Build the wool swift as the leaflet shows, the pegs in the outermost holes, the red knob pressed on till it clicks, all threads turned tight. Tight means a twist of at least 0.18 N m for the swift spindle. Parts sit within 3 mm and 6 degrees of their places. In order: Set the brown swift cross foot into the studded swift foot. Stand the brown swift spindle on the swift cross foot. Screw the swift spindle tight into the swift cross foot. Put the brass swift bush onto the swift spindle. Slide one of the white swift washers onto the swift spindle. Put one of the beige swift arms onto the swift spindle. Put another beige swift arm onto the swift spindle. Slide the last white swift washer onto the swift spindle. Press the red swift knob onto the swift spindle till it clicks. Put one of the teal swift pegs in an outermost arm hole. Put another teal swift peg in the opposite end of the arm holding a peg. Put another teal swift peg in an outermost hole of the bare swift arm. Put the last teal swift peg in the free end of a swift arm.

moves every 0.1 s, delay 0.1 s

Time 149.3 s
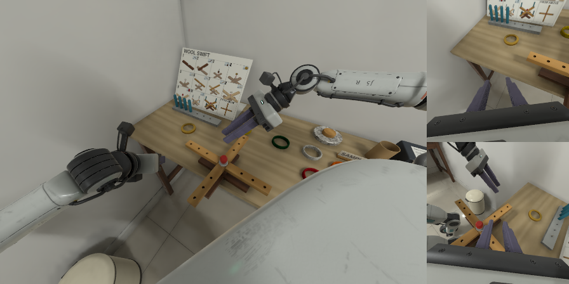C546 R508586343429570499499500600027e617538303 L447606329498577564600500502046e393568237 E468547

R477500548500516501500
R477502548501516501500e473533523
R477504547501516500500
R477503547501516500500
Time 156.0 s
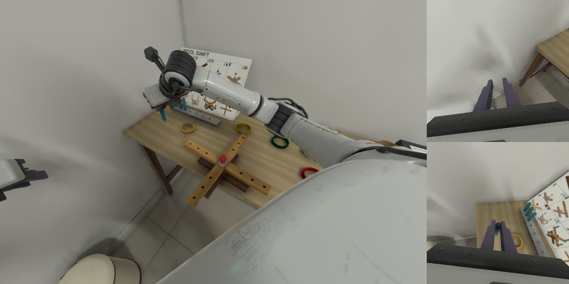C546 R449578370451569553573500568014e551563331 L372593303462577552581500559028e374554199 E468547

R501500500 L501500501 B500500469
B500500462
L500500501 B500500455
B500500448
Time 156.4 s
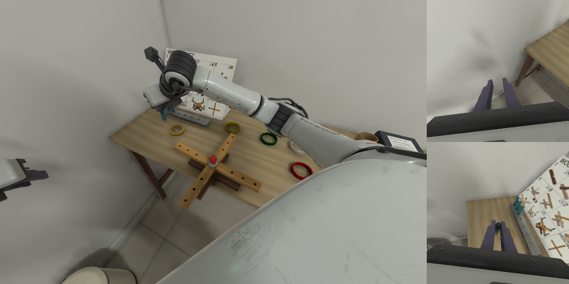C546 R449578370451569553573500568014e552563330 L372593303462577552581500559028e374554200 E468547

R501500500 B500500442
L501500501 B500500437
B500500432
B500500428
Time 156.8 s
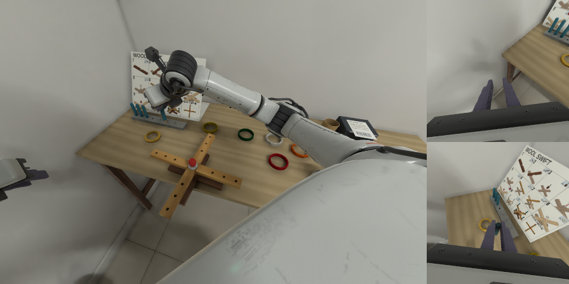C546 R449578370451569553573500568014e553563330 L372593304462577552581500559028e374554202 E468547

B500500424
B500500421
R501500501 B500500420
B500500419
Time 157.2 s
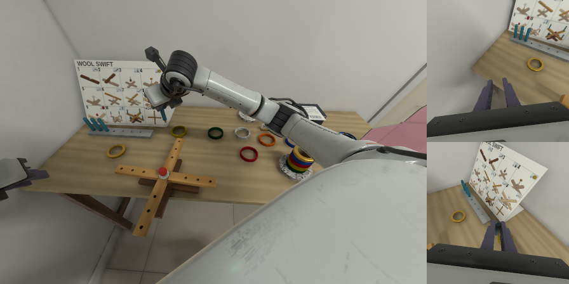C546 R449578370451569553573500568014e554563330 L372593304462577552581500559028e374554202 E468547

B500500418
B500500418
B500500419
B500500422
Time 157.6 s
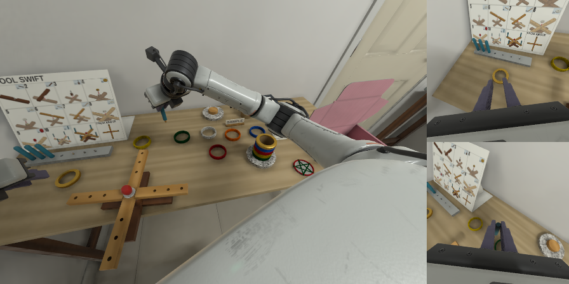C546 R449578371451569553573500568014e554563330 L372593304462577552581500559028e374554202 E468547

B500500424
B500500428
B500500432
R499500499 B500500437
